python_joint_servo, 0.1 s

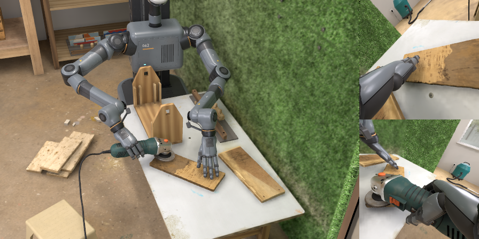R joints 45 68 -51 100 76 -38 27, 660 -214 376, 2 33 -94, 95 29 12, 39, tips 25 13 126, 26 76 125, 6 60 124, -14 57 119. L joints 63 25 -55 60 48 -67 38, 733 87 322, -18 2 -98, -98 11 18, 29, tips 58 -103 74, 33 -142 96, 6 -155 99, -22 -144 97. Torso joints 89. Base. Camera 2218 -427 1711, -78 20 -59, 24 97 1
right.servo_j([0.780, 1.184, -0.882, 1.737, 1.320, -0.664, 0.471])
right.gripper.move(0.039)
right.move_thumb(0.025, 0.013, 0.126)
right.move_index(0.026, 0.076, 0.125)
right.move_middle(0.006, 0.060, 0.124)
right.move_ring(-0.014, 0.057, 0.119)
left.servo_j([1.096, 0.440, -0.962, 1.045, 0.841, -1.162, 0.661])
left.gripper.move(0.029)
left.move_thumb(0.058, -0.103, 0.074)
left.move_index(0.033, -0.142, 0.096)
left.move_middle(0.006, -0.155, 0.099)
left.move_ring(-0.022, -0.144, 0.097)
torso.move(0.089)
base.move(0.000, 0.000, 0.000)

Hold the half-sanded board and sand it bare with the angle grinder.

right.servo_j([0.778, 1.175, -0.891, 1.723, 1.323, -0.655, 0.465])
right.gripper.move(0.023)
right.move_thumb(0.029, 0.037, 0.124)
right.move_index(0.024, 0.051, 0.119)
right.move_middle(0.006, 0.050, 0.120)
right.move_ring(-0.014, 0.058, 0.119)
left.servo_j([1.099, 0.410, -0.974, 0.976, 0.874, -1.153, 0.631])
left.gripper.move(0.026)
left.move_thumb(0.058, -0.104, 0.074)
left.move_index(0.034, -0.143, 0.096)
left.move_middle(0.006, -0.152, 0.102)
